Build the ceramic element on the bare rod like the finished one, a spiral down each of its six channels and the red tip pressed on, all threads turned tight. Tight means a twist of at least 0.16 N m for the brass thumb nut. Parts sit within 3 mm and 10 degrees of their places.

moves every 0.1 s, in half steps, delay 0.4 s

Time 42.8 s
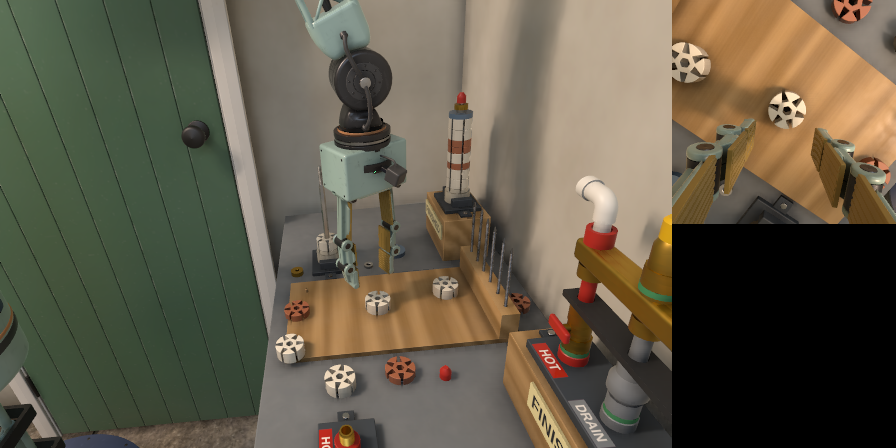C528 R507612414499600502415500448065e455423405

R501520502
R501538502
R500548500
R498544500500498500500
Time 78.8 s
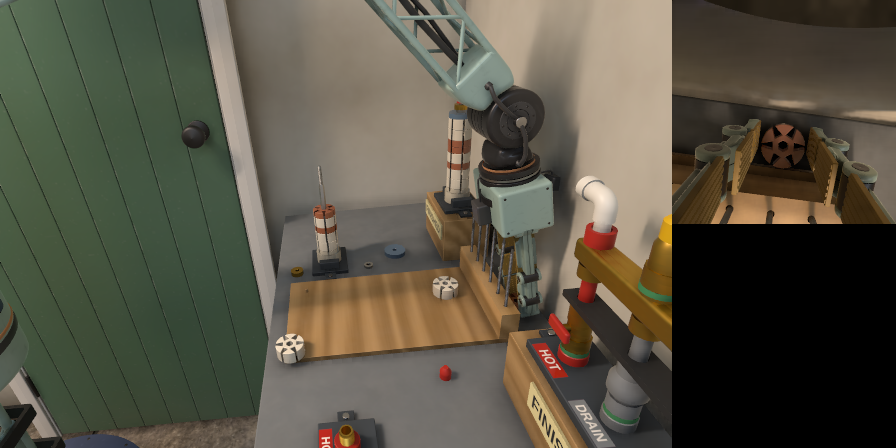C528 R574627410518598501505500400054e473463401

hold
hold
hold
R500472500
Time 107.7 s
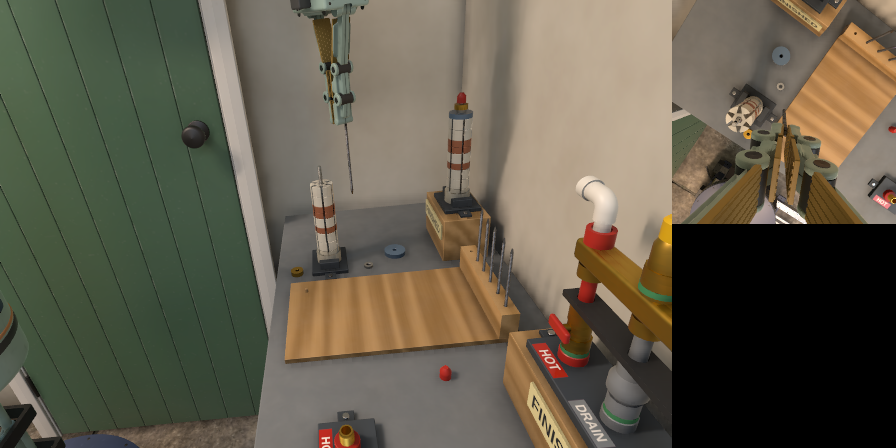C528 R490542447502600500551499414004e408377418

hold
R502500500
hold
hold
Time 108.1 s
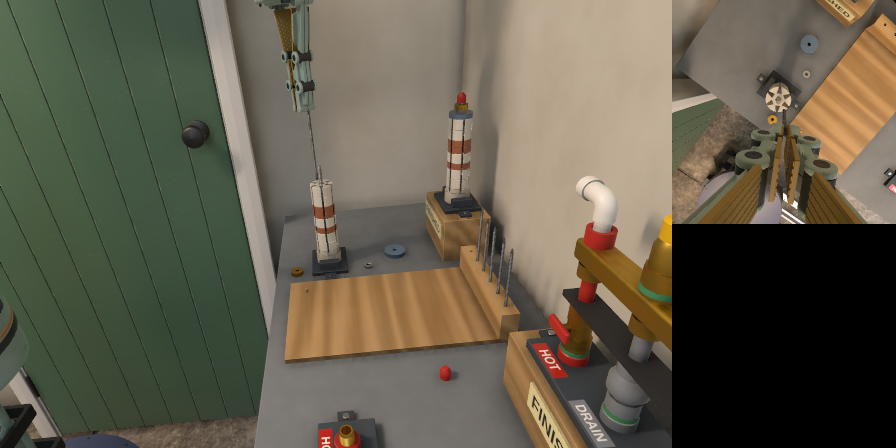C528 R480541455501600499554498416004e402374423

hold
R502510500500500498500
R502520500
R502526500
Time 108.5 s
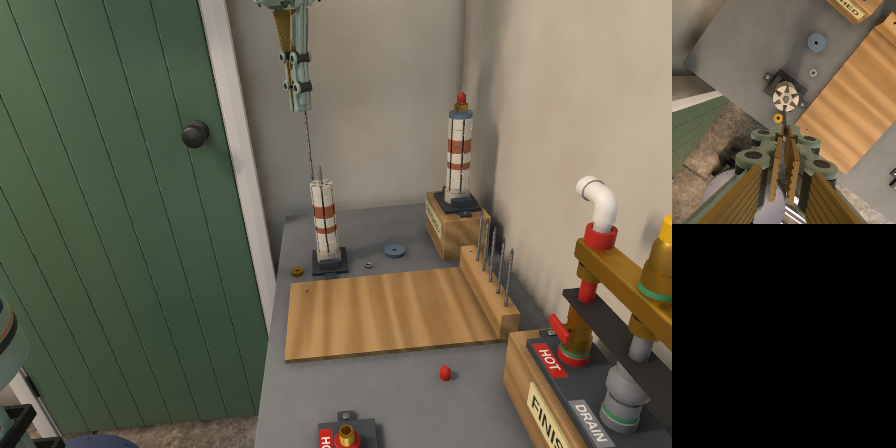C528 R480541455500600500554500416004e402374423

R500530500
R500544500
R500556500
R500564500
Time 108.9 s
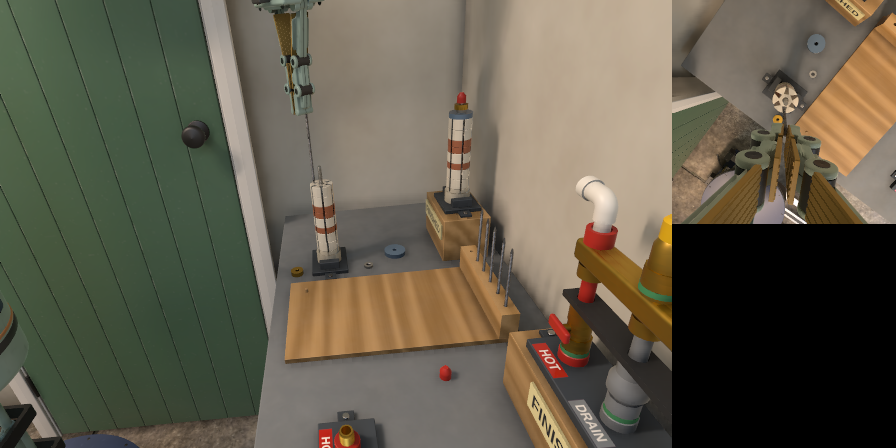C528 R480544455500600500554500416004e404375423

R498564500
R500566500
R500566500
R500566500
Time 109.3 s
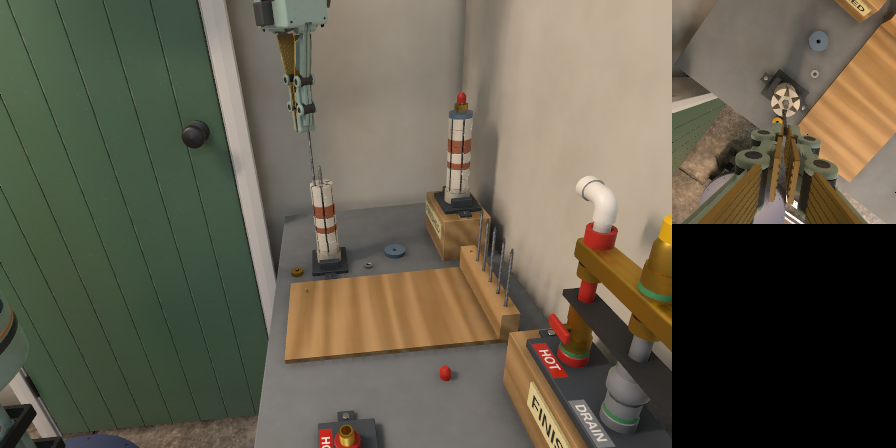C528 R480555455500600500554500416004e411381426

R500562500
R500550500
R500536500
R498518500
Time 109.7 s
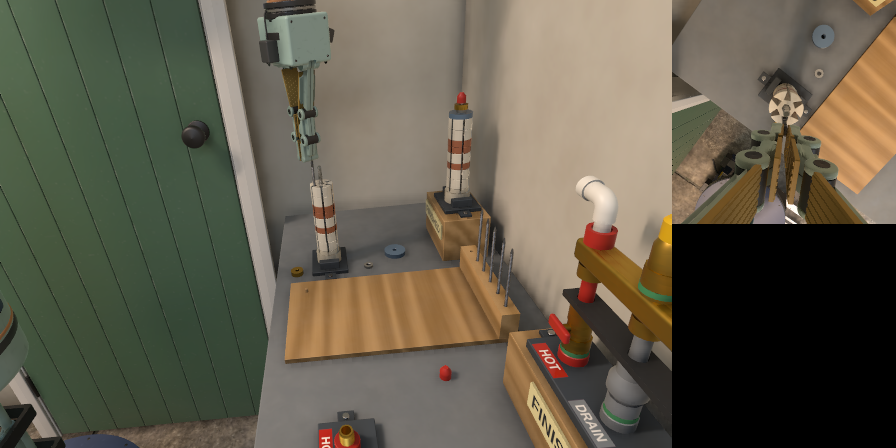C528 R480569455500600500554500416004e419389430

R500506500500500498510
hold
hold
hold
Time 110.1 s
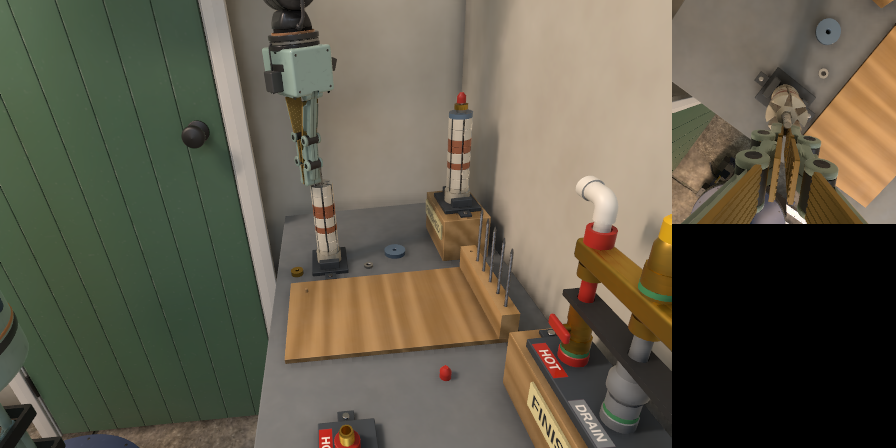C528 R480580455500600500554500416004e424394432

hold
hold
hold
hold
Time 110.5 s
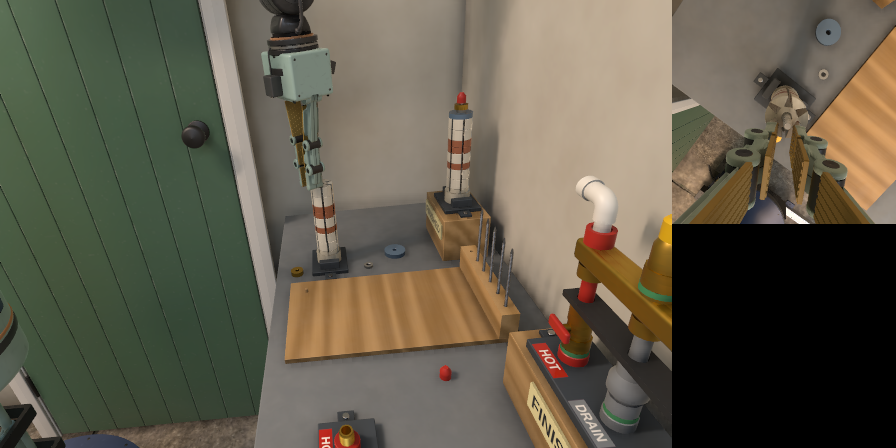C528 R480580455501600500554499416016e424394432

hold
hold
R500472500
R502446500500500500510
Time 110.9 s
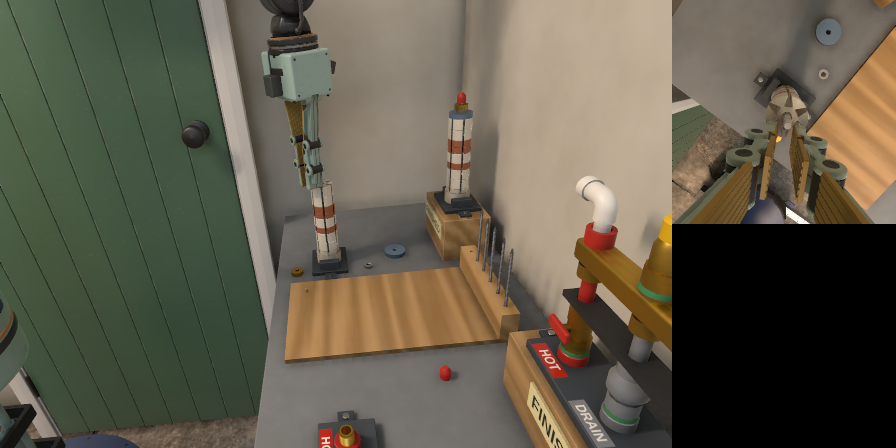C528 R480580455501600500554499416016e424394432

R514438495
R532452489
R563468481
R587480473500500502500
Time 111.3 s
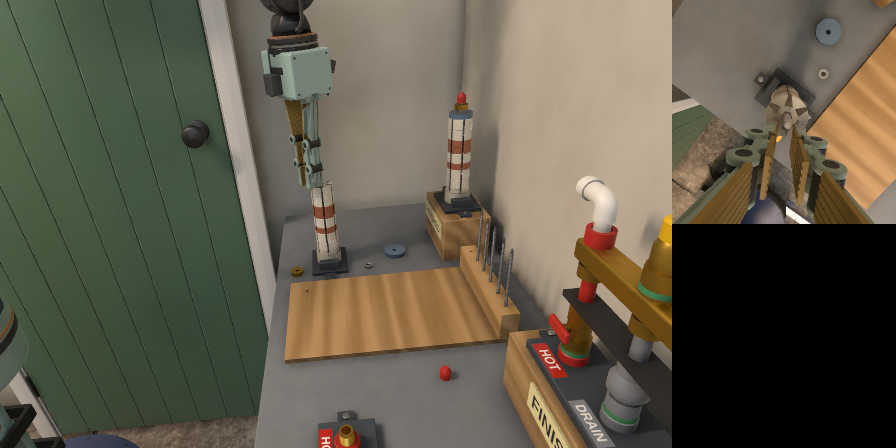C528 R480576455501600500554499416016e420390430

R603490466
R603492466
R603490466
R605492467
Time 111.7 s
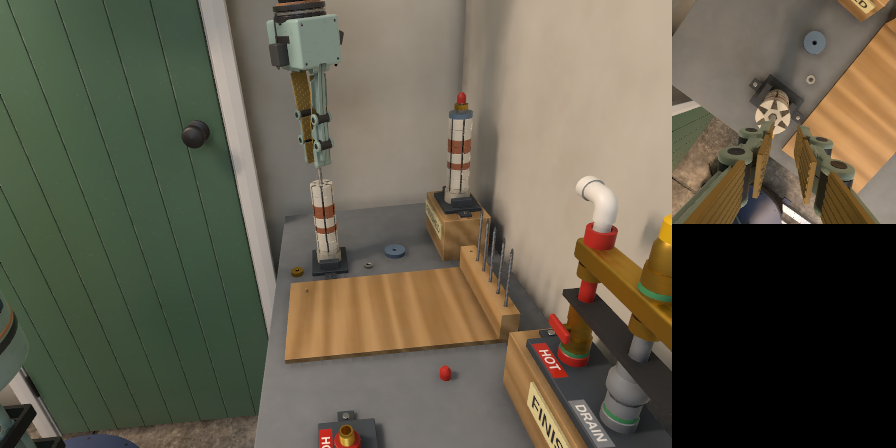C528 R493565451500600500554500416026e422390425

R604490465
R604490465
R605496467
R603504466
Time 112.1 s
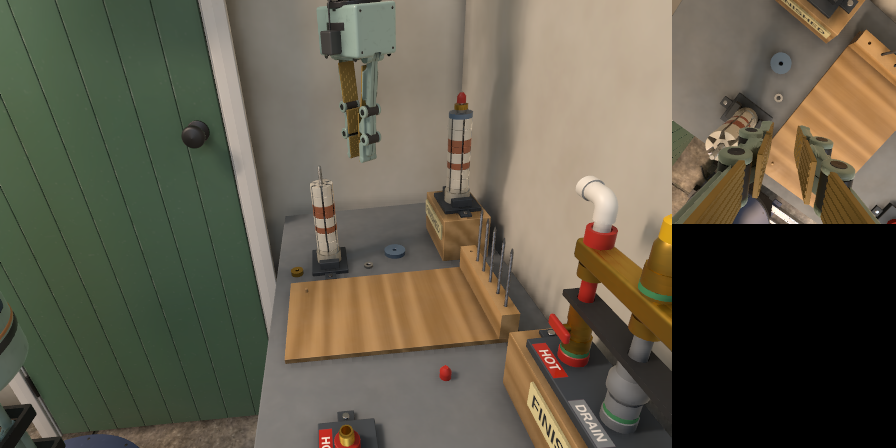C528 R515563444498600500555501416026e433399420

R599522467
R594544470
R583568476
R569578480
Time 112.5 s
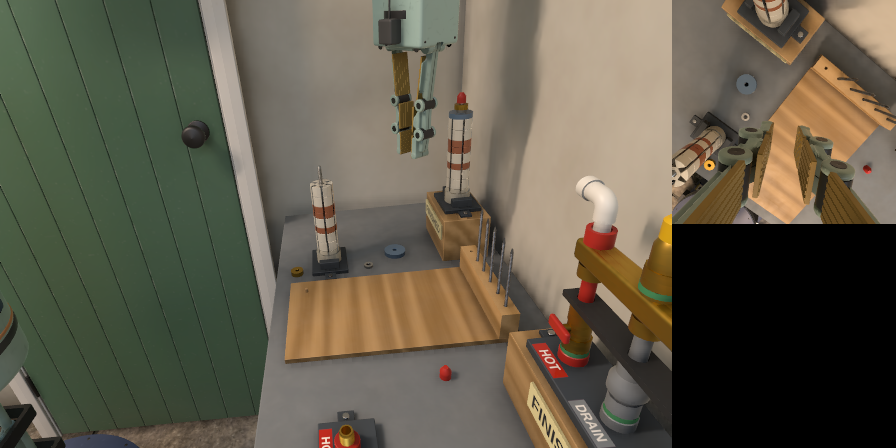C528 R538561437498600500555501416026e444411415

R551570484
R536554489
R518528494
R506510500
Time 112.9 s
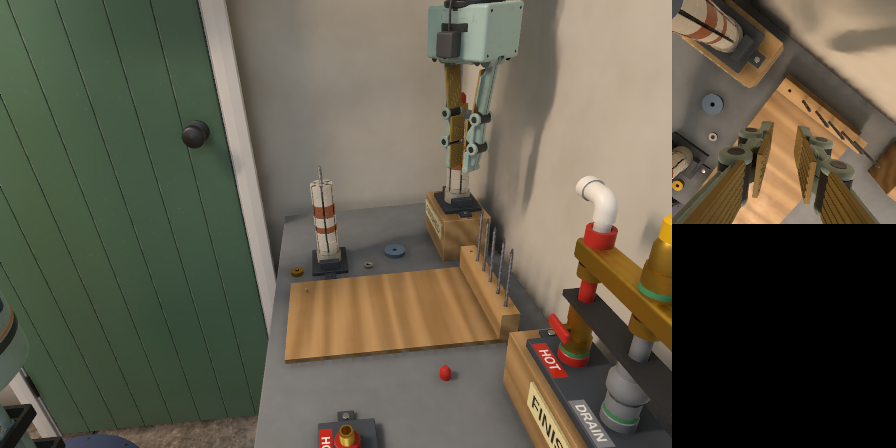C528 R554572431498600500554501416026e457430412

hold
hold
R500518500500500500490
R500530498
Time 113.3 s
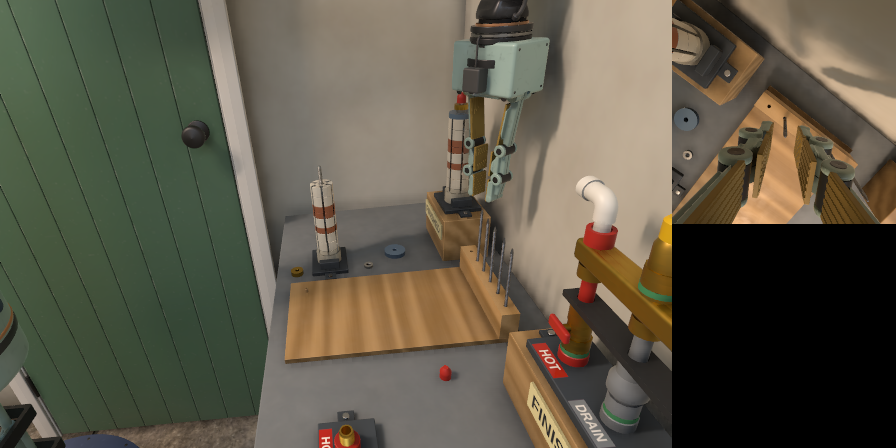C528 R561581429499600500554500416026e461437412

R502540499
R502536500
R502528500
R500520500
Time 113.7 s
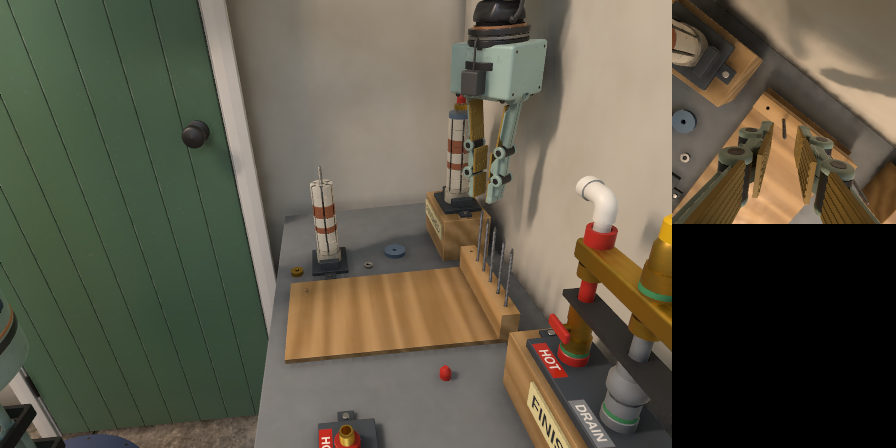C528 R561583429500600500554500416018e462438412

R498510500
hold
hold
R500498500500500500484
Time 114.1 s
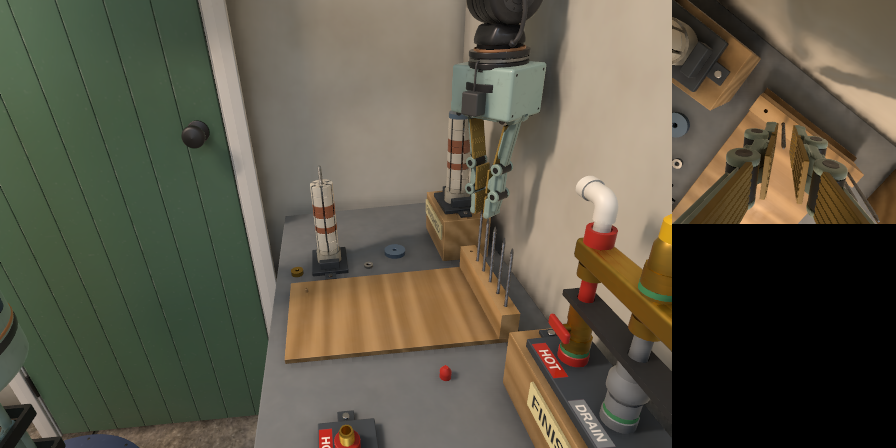C528 R561590429499600500554500416016e464442412

hold
hold
hold
hold
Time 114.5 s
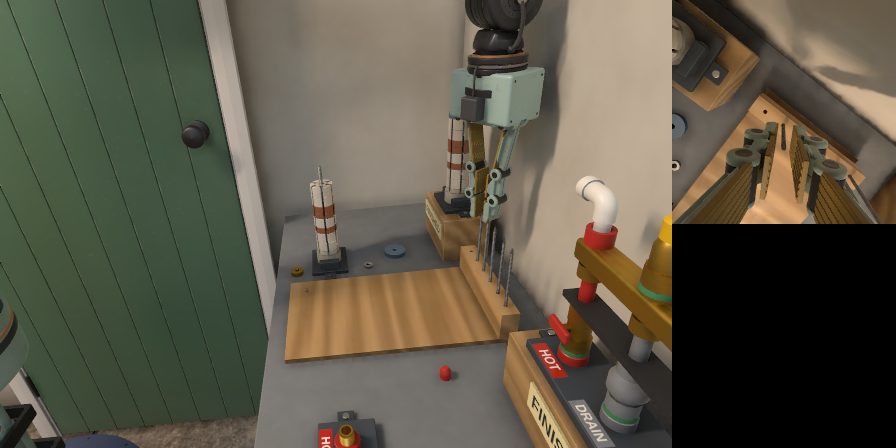C528 R561591429500600500554500416016e464442412

hold
hold
hold
R500474500
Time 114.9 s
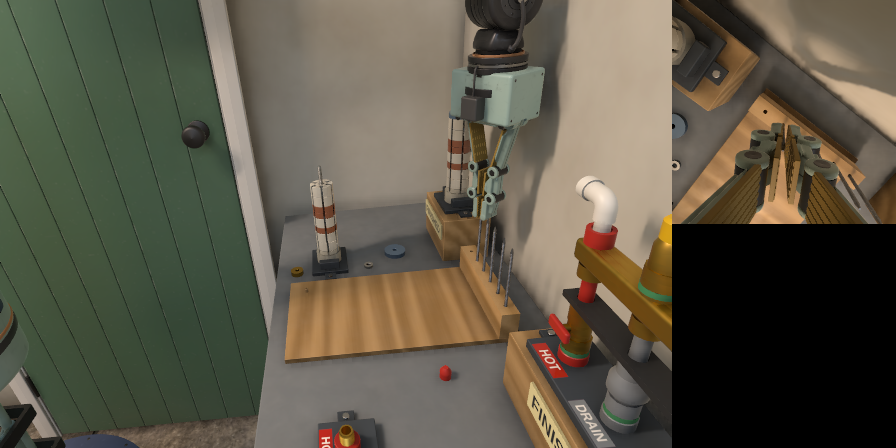C528 R561591429500600500554500416004e464442412

R500446500
R498424501
R493426504500500500500
R467440514
R442450526
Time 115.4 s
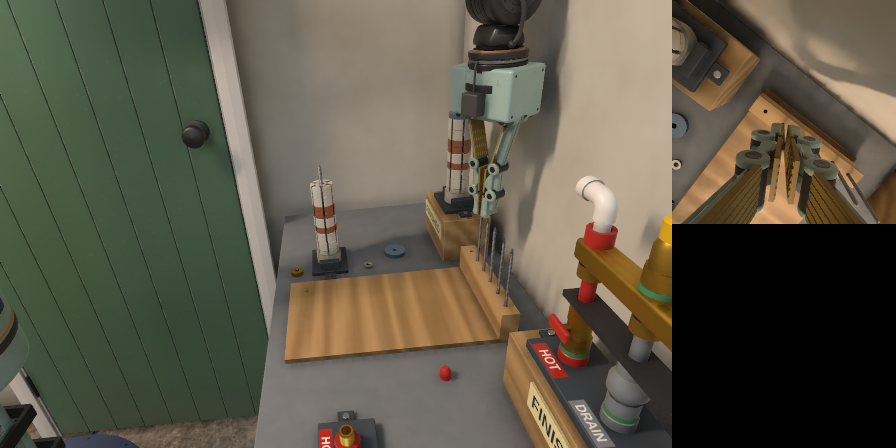C528 R561585429500600500554500416004e462439412

R425454535
R418450537
R415448540
R415448540
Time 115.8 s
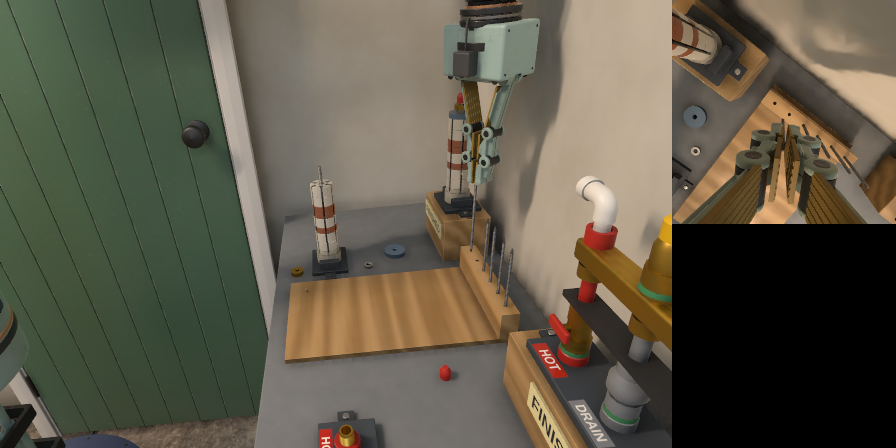C528 R552570433502600500554499416004e454425413

R414448538
R416450538
R416450538
R415450540
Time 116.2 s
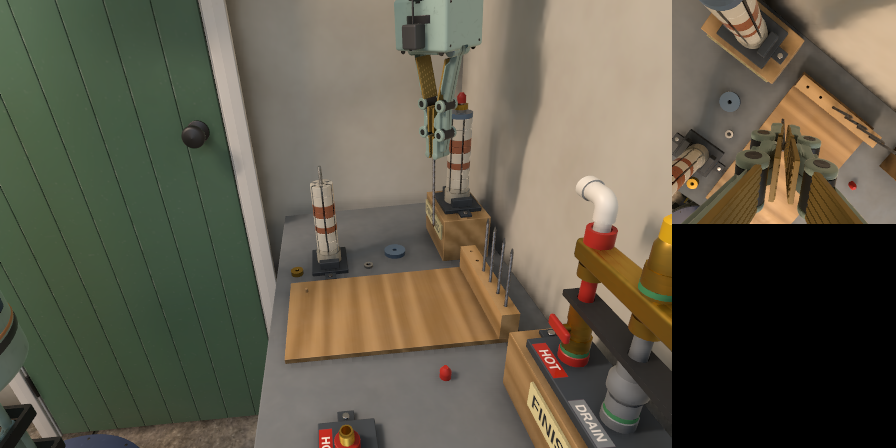C528 R536560441502600500554499416004e441407418

R413452540
R411458541
R409468541500500506500
R411476541
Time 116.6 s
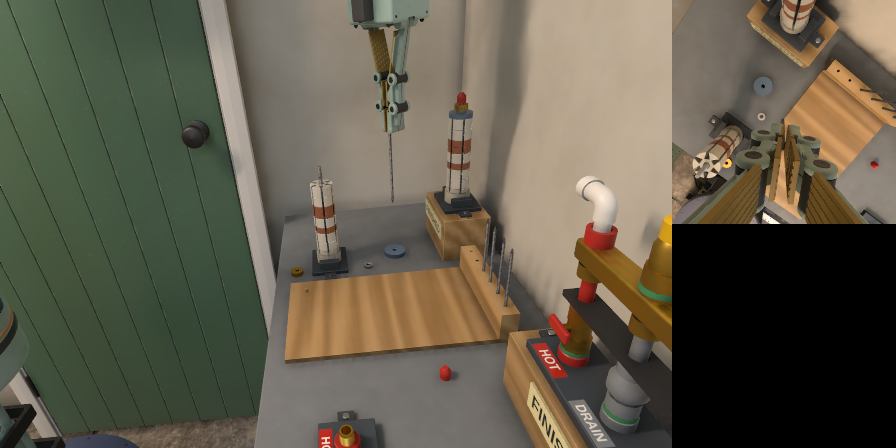C528 R517549449502600500554499416004e426392421

R427486535
R446494525
R472500513
hold
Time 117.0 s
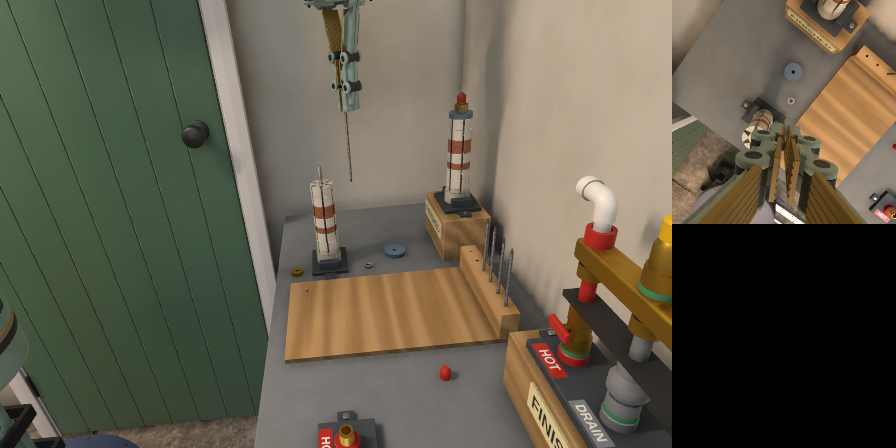C528 R495541459502600500554499416004e412381425

hold
hold
hold
R500510500500500498500
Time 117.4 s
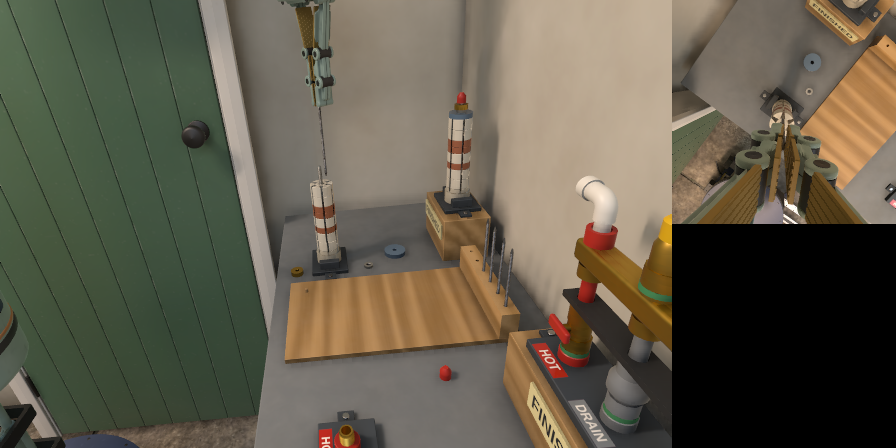C528 R490541462500600500554500416004e408379426

R500520500501500496500
R500526500
R500528500
R500542500
